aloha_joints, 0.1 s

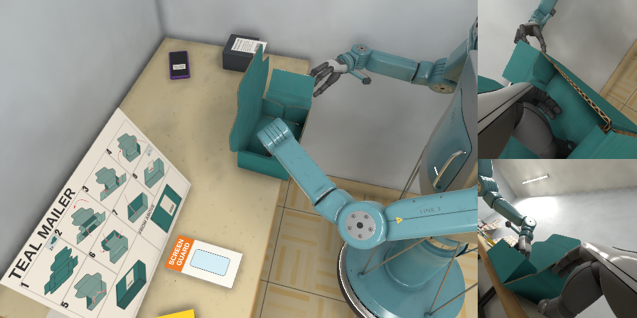R joints 3 28 11 94 122 -59 -90, 480 -258 848, 53 65 -55, 34 43 84, 50, tips 15 14 124, 22 78 126, 4 80 126. L joints 62 11 -54 68 70 -63 -63, 573 -13 799, 26 -5 -96, 10 99 -3, 50, tips 14 -14 125, 21 -80 126, 4 -80 125. Torso joints 249. Base. Camera 491 672 1630, 15 -60 -79, -97 -25 0
[1.086, 0.186, -0.949, 1.189, 1.223, -1.107, -1.093, 0.52, 0.014, -0.014, 0.125, 0.021, -0.080, 0.126, 0.004, -0.080, 0.125, 0.056, 0.490, 0.194, 1.646, 2.127, -1.024, -1.571, 0.52, 0.015, 0.014, 0.124, 0.022, 0.078, 0.126, 0.004, 0.080, 0.126, 0.249, 0.000, 0.000, 0.000]

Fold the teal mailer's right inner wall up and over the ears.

[1.075, 0.184, -0.945, 1.171, 1.235, -1.097, -1.117, 0.49, 0.017, -0.017, 0.124, 0.022, -0.079, 0.125, 0.004, -0.080, 0.125, 0.275, 0.540, 0.074, 1.477, 2.146, -1.187, -1.538, 0.52, 0.015, 0.014, 0.124, 0.022, 0.079, 0.126, 0.004, 0.080, 0.126, 0.248, 0.000, 0.000, 0.000]
